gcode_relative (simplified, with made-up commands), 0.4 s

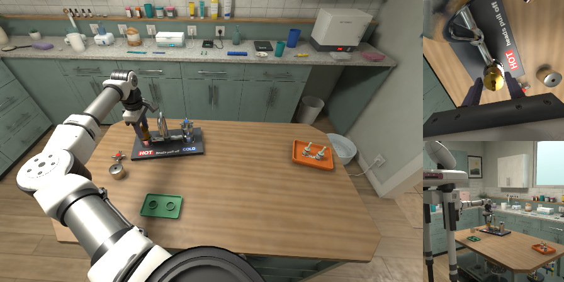R 834 230 946, 1 0 -100, -99 16 -1, 49. Base. Head -4 46. Camera 251 -6 1463, 70 -5 -72, -8 -100 0

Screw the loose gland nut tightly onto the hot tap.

G91 G1 X-0.2 Y0.1 Z0.0 A0.0 B0.0 C0.0 S31.5
